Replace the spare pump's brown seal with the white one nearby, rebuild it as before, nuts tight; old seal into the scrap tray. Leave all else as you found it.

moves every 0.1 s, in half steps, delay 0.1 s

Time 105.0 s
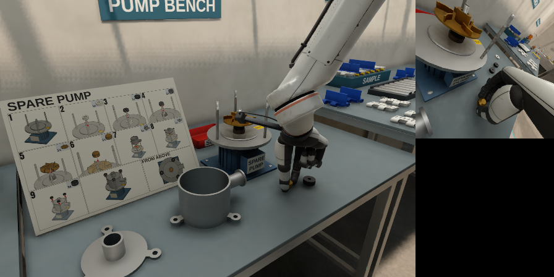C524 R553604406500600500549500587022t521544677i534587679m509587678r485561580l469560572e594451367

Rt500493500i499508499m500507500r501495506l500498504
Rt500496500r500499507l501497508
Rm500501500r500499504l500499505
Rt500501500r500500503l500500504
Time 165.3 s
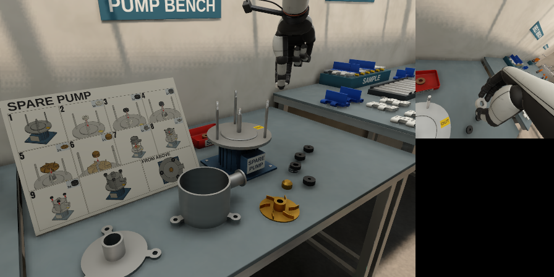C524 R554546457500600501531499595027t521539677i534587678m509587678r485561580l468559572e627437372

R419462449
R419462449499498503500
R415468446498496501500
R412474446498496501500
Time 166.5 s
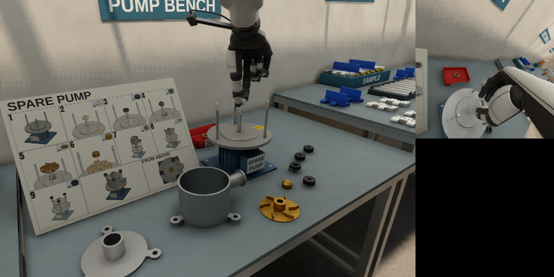C524 R522554437500600500526500597027t521539677i534587678m509587678r485561580l468559572e606444373

hold
hold
R504498500
R504502500
R504508500
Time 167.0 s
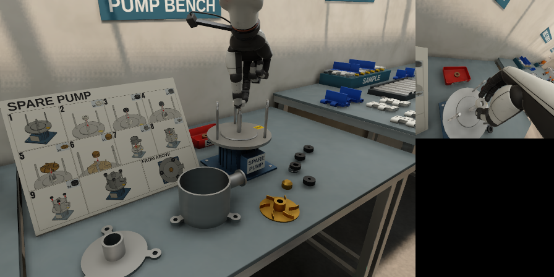C524 R522554437500600500526500597027t521539677i534587678m509587678r485561580l468559572e606445373

R504514500
R504518500
R502518499
R502516499
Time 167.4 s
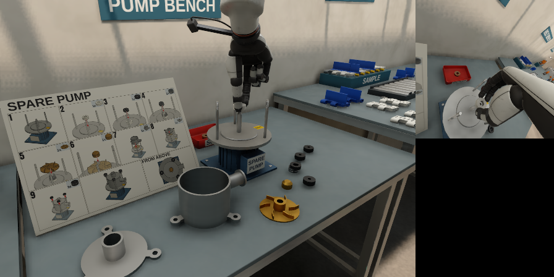C524 R522558437500600500526500597027t521539677i534587678m509587678r485561580l468559572e605445373

R502514499
R504514500
R503510501
hold
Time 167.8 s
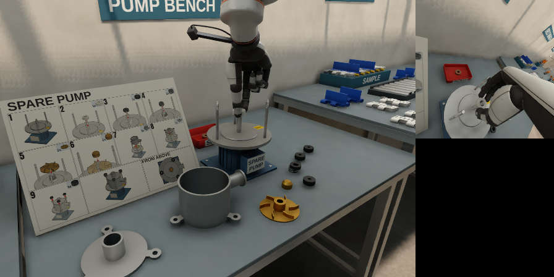C524 R522561437500600500526500597027t521539677i534587678m509587678r485561580l468559572e604446374

hold
R503502501t501509498i500496499m500496498
R503498501t500503500i500499500m500498500
Rt500499500i500501500m500501500
Rt500499500
Rt500499500i500502500m500502500
Rt500498500i500503500m500503500
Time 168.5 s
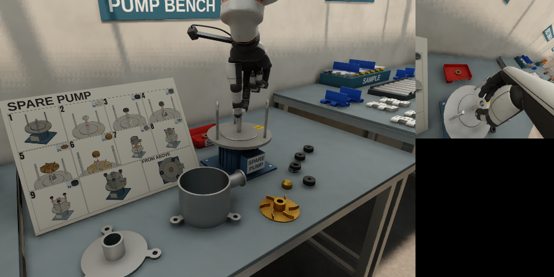C524 R522561437500600500526500597030t521536677i534588678m509587678r485561580l468559572e604446374

R504498498t500495500i500507500m500508500r500499502l500499502
Rt500497499i500507500r500500505
Rt500500499r500499506l501497507
Rt501504500r501495506l501499504
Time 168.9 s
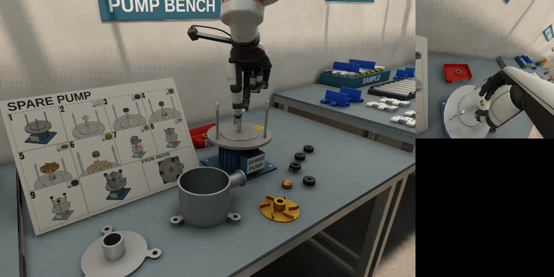C524 R522561437500600500526500597040t521533677i534594678m509594678r485560582l468558574e604446374

Rr501496506l502498508
R502496499r500499506
R501488497t500501500r500501505l501499505
R501480493t500504500i500497500m500497500r500501504l500500503
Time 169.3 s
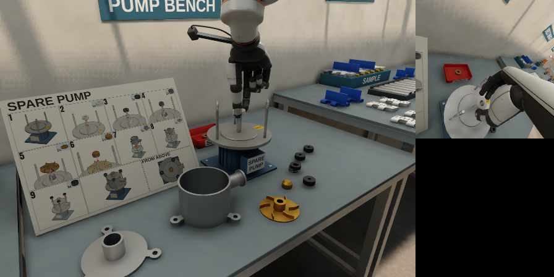C524 R522561437500600500526500597038t521536677i534596678m509596678r486556590l470556582e604446374

R501478493t500507500i500495500m500495500
R501484497i500494500m500495500
Rt500505500i500495500m500495500
R503496501t500510497i499495499m500495498r500500499l501500498
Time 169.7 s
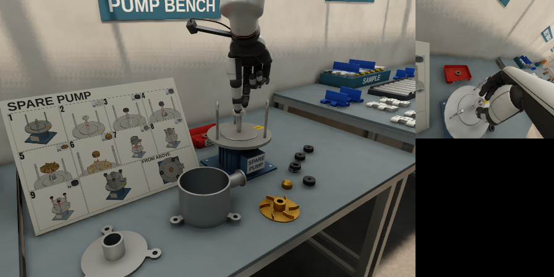C524 R522557436500600500526500597028t522542677i534591678m509591678r486557594l469555585e605445373

R504498500t500502500i500498500m500498500r499500500l501500500
Rt500504500i500495500m500495500
Rm500497501r500500501
Rt500502499i500498499m500499499
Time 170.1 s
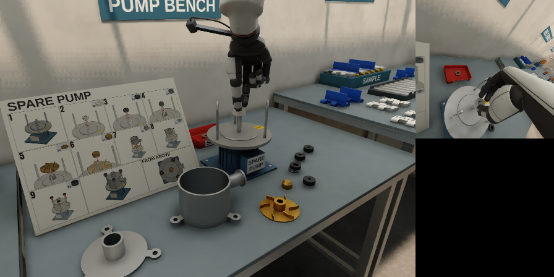C524 R522557436500600500526500597019t522547676i534587678m509587678r486557593l470555585e605445373

Rt501513496i499494498m499494497r500500497l500500497
R503502501t500501500i500499500m500499500r500499500l500500499
R503508501t500507498i499496499m500496499r500500499l500500499
R504516500t501514495i498493498m500493498r500501497l500501497
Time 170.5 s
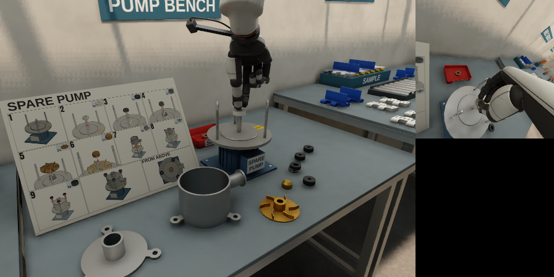C524 R522557436500600500526500597004t522556674i533581677m509582676r486557592l470556583e605445373

R504520498t502524491i498488496m499488495r500500496l501501496
R504528498t501513495i499494498m499494497r500500496
R504536498t499485505i502506502m500507503r500500503l501499504
R505550497t499481506i502508503m501509505r500500503l500498504
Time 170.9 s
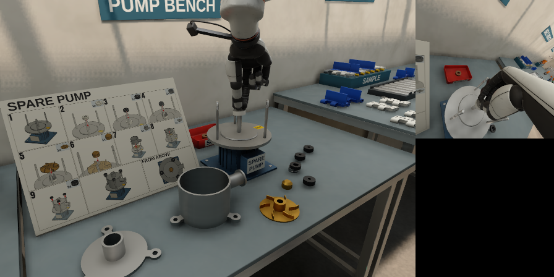C524 R522559436499600501526500597000t522564672i532577676m508576674r486557589l470556580e604446373

R505564497t499479507i502509504m501510506l500500503
R506578499t500476508i501507503m501510506r500500502l500500501
R509592500t501472508m501509504
R496504504500500500500t502468509i499498499m501509504
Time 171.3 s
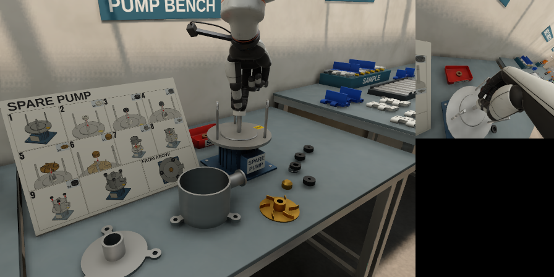C524 R521560436498600501526499597000t520565671i534586679m508581676r486557592l470555584e603446373

Rt504464510m501508504
Rt501488503i499496499m501507504
Rt500510498m500497499
Rt499517497i500499500m500495498
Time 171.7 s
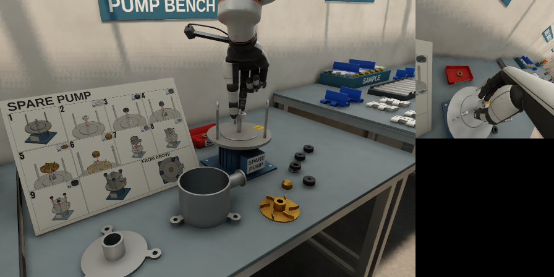C524 R520561437499600501526499597034t522531680i533584678m509589680r486557594l470555584e603447373

Rt499513497i500502500m499496498
R503494501t500500498i500508499m499502497
R504490498t500500499i500503500m499498497
R505486497497500499500t500494500i500507500m500504498
